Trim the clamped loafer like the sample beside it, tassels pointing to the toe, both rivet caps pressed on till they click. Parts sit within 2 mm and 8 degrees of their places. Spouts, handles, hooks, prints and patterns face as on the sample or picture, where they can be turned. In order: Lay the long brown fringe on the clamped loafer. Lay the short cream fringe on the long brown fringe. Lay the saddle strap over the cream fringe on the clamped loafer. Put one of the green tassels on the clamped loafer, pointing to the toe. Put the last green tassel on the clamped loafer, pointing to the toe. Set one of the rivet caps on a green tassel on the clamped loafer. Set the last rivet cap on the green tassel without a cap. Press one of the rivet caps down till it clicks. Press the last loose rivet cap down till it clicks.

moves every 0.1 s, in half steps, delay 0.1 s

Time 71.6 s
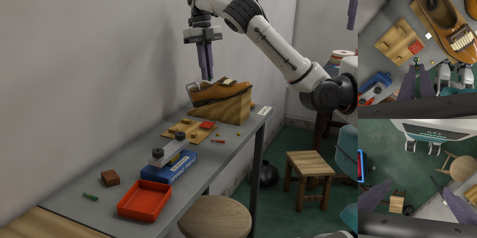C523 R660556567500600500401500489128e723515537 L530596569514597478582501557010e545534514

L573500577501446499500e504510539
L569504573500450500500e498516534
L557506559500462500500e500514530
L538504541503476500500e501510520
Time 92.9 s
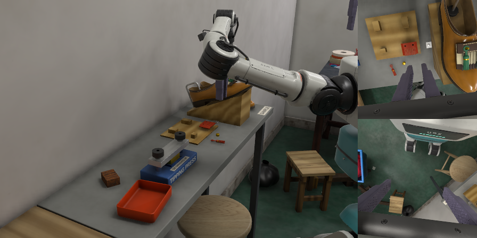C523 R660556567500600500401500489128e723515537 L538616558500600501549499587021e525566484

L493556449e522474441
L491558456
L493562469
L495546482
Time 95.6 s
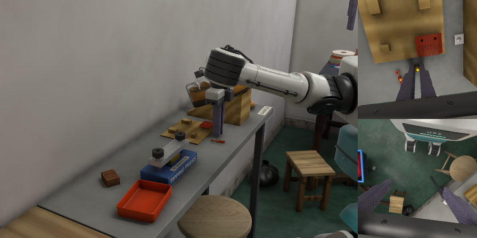C523 R660556567500600500401500489128e723515537 L535640548500600500549500587011e529562474

L504430525500500500497
L505424535499500499504
L506426541e480522550
L507430545e493488551
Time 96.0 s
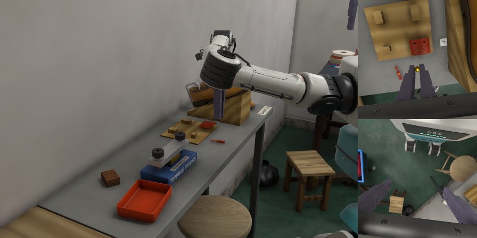C523 R660556567500600500401500489128e723515537 L536624555500600500549500587011e526566481

L507428548e510448551
L507424554
L511424562
L512430569
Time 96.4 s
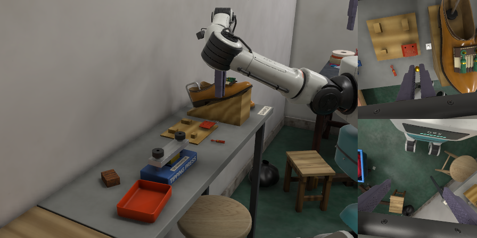C523 R660556567500600500401500489128e723515537 L538608566500600499549501587011e531551493

L513446580
L514464587
L512486577e528478570
L509498561e514496552
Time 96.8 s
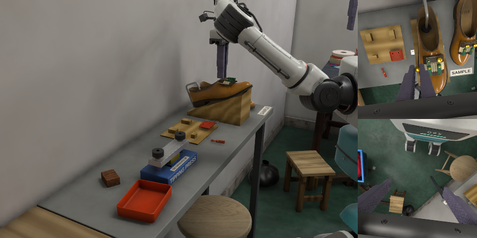C523 R660556567500600500401500489128e723515537 L541600584500600499549501587011e539540510

L504502531
L500502508
hold
L499500499
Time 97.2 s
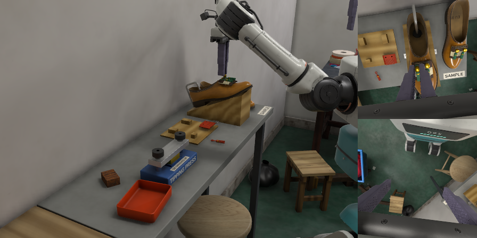C523 R660556567500600500401500489128e723515537 L542600588500600500549500587011e540540513

L500502500
L500510500
L500518497501500501500
L500516497
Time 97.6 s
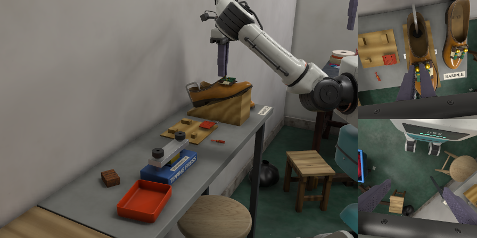C523 R660556567500600500401500489128e723515537 L542602588500600500549500587011e539541513

L500510500
L499506501
hold
hold
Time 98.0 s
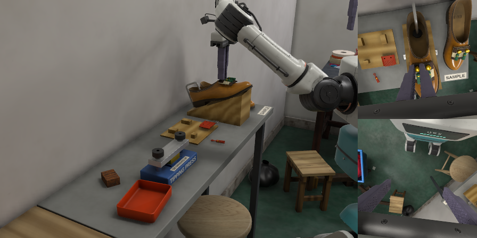C523 R660556567500600500401500489128e723515537 L542604588500600500549500587011e539541513

L500500500500500500510
L500500500500500500506
hold
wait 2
L500492500
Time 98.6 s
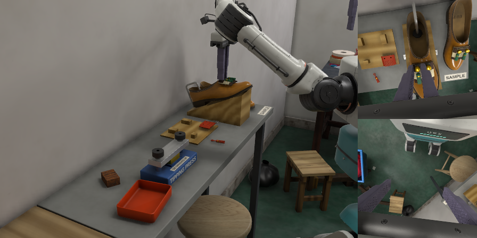C523 R660556567500600500401500489128e723515537 L542604588500600500549500587017e539541513

L500482500
L500482500
L500490500
hold
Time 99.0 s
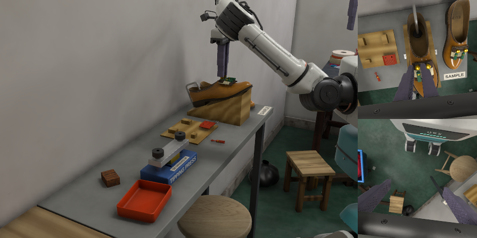C523 R660556567500600500401500489128e723515537 L541601588500600500549500587017e540540513

hold
L500502500500500500483
hold
hold
hold
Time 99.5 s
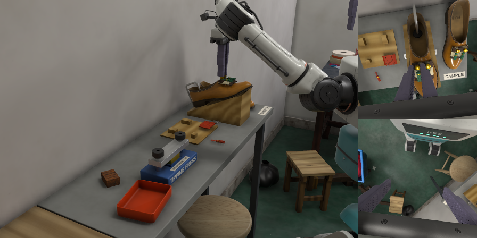C523 R660556567500600500401500489128e723515537 L541601588500600500549500587000e540540513

hold
L500504500
L500512500
L500520500
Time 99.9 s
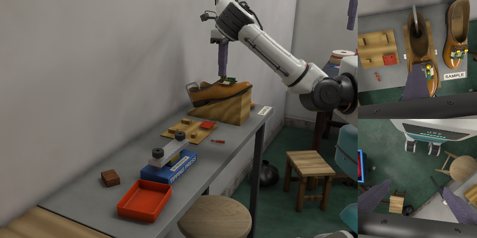C523 R660556567500600500401500489128e723515537 L541602588500600500549500587000e539541513

L500530500
L499534499
L497534500
hold
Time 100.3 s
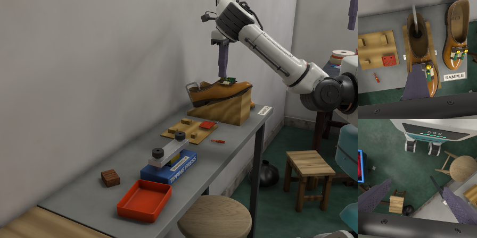C523 R660556566500600500401500489128e723515537 L542602588499600502549499587000e539541512

hold
L497520500
L499506501
L500498503
L503492508
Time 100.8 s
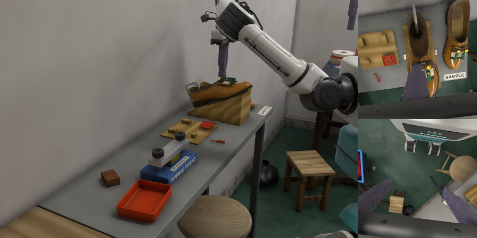C523 R660556567500600500401500489128e723515537 L542602588500600500549500587000e540540513

L512492522
L519496532
L515502525
L506506514
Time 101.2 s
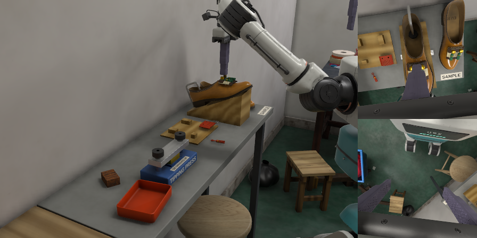C523 R660556567500600500401500489128e723515537 L544601593500600500549500587000e543539518

L502508504
L500512500
L500526500
L500542500
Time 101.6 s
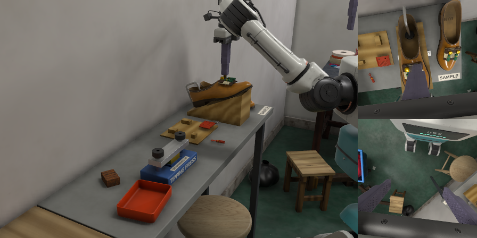C523 R660555567500600500401500489128e723515537 L545602594499600501549500587000e543539518

L500544500
L500542500
L500526500e493512504
L500508500e497508506
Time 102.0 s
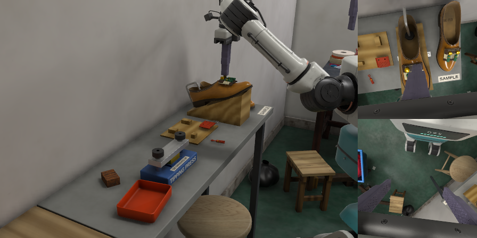C523 R660556566500600500401500489128e723515537 L545602594499600502549499587000e542539518

L500496500
L500486500
L501486499
hold
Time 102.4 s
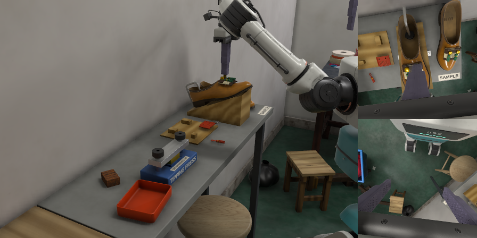C523 R660556567500600500401500489128e723515537 L545600594500600500549500587000e543539519

hold
hold
L503478497500500500540
L507454493500500500540
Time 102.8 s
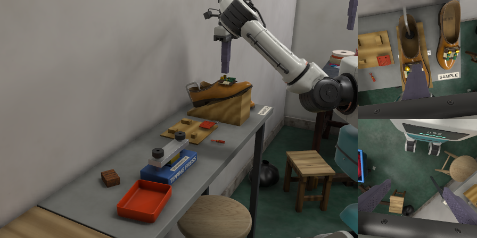C523 R660556567500600500401500489128e723515537 L545598593500600500549500587000e543538518

L521442484500500500540
L530444474500500500540
L534454469500500500540
L532466472499500501540
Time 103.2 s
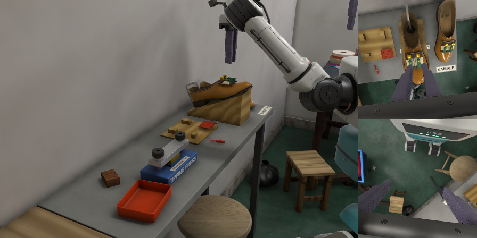C523 R660556567500600500401500489128e723515537 L550586588500600501549499587042e546534514

L521482484497500500538
L507494493499500499500
hold
hold
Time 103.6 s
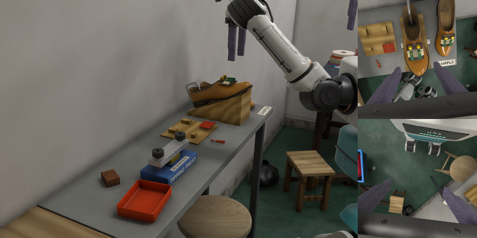C523 R660556567500600500401500489128e723515537 L553584586500600500549500587080e547533513

hold
hold
hold
hold
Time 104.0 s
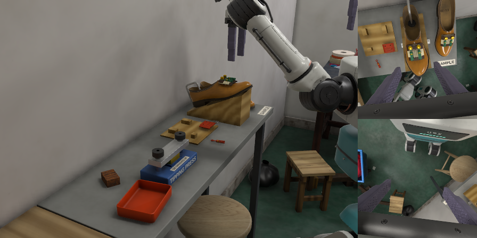C523 R660556567500600500401500489128e723515537 L553584586500600500549500587080e547533513

hold
hold
hold
hold
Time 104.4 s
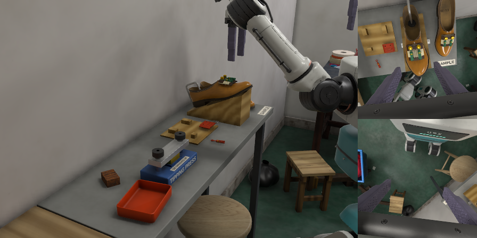C523 R660556567500600500401500489128e723515537 L553584586500600500549500587080e547533513

done
